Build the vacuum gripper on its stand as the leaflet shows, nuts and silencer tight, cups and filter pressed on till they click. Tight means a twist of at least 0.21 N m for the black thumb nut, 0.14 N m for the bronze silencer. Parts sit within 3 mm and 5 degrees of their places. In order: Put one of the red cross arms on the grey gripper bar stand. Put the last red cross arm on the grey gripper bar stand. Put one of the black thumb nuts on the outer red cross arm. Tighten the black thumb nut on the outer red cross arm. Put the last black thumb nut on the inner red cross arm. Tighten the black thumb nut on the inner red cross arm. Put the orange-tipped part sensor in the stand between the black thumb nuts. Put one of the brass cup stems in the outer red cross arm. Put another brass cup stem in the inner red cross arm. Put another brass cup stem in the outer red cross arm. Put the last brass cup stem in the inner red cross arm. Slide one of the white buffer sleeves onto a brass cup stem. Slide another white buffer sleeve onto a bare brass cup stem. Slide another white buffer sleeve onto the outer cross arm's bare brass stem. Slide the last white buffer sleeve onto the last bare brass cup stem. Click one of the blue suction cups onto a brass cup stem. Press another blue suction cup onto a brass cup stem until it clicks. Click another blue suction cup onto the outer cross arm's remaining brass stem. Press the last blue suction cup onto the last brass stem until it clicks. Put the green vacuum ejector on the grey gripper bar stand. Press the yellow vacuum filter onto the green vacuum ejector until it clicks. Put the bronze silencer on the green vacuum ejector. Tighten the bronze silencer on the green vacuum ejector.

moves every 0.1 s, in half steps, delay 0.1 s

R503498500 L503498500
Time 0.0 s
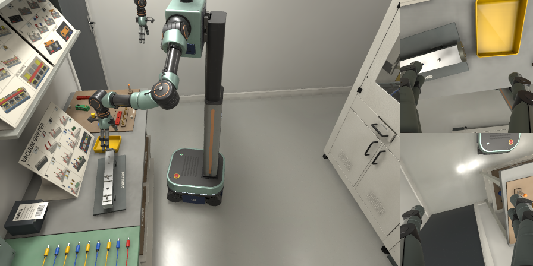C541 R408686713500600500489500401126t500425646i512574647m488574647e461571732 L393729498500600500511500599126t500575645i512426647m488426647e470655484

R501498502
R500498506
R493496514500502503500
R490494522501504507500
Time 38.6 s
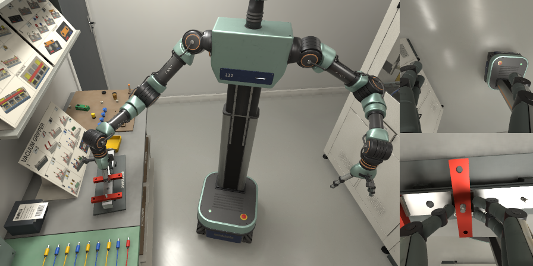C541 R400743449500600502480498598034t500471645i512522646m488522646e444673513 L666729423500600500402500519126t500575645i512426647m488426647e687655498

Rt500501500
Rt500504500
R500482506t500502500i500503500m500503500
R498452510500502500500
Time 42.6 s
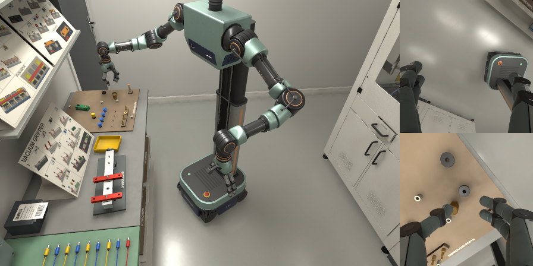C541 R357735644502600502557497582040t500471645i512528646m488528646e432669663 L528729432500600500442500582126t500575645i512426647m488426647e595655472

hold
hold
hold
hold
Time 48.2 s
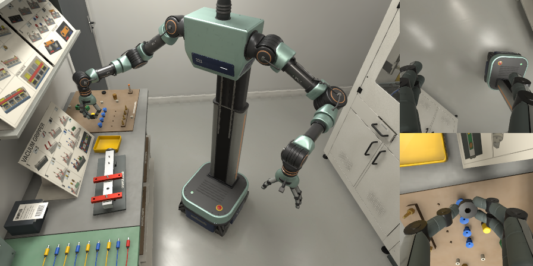C541 R356734534497600500400497497019t500482645i512517646m488519646e418669587 L600729413500600500414500550126t500575645i512426647m488426647e644655478

B522536581
B522535579
B521533574
R500498503 B519531570
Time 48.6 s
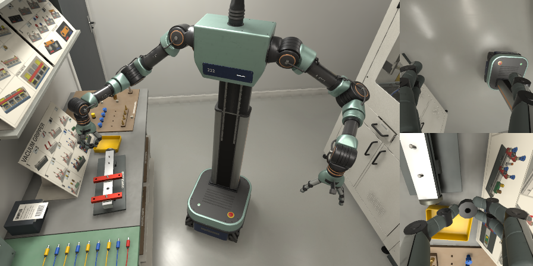C541 R378734471497600500404497472019t500482645i512517646m488519646e423669543 L645729417500600500404500527126t500575645i512426647m488426647e669654489

B517528564
B516525556
B513521546
B511516537
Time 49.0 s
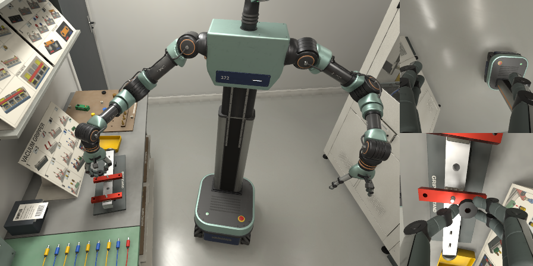C541 R398734440497600499409497458019t500482645i512517646m488519646e434669512 L670729424500600500401500512126t500575645i512426647m488426647e685654501

B508511527
B505507516
hold
hold
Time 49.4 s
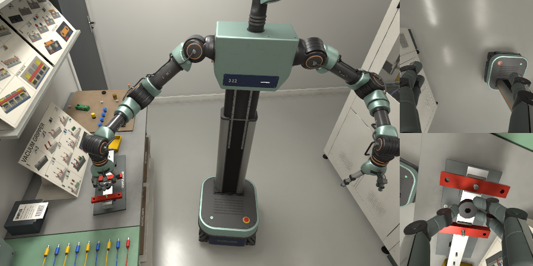C541 R406734429497600499412497453019t500482645i512517646m488519646e438669503 L679729428500600500400500507126t500575645i512426647m488426647e690654505

hold
hold
hold
hold
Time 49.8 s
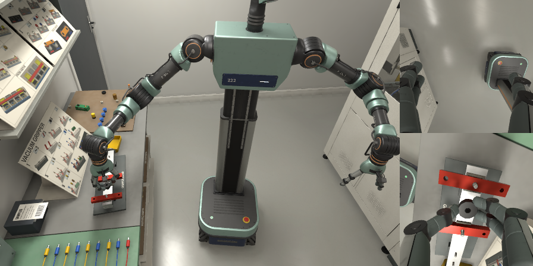C541 R406734429497600499412497453019t500482645i512517646m488519646e438669503 L678729428500600500400500507126t500575645i512426647m488426647e690655505

hold
hold
hold
hold
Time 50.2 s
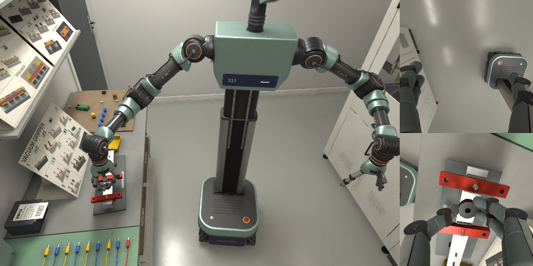C541 R406734429497600499412497453019t500482645i512517646m488519646e438669503 L678729428500600500400500507126t500575645i512426647m488426647e690655505

R498500486
R498502470
R500504463
R500508466
